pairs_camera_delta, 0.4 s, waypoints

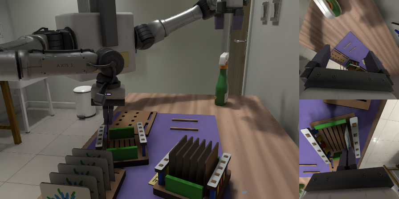R -125 58 712, -6 95 31, -99 -1 -14, 2. L 313 -294 945, 3 95 32, 39 28 -88, 94. Base. Camera 413, -3 -95 -32

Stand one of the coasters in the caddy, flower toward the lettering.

R: position x=+3 y=+5 z=+3 rotation rx=+0.5 ry=+0.3 rz=-0.8 grip=-2 | base forward=+0 left=+0 turn_left=+0.0
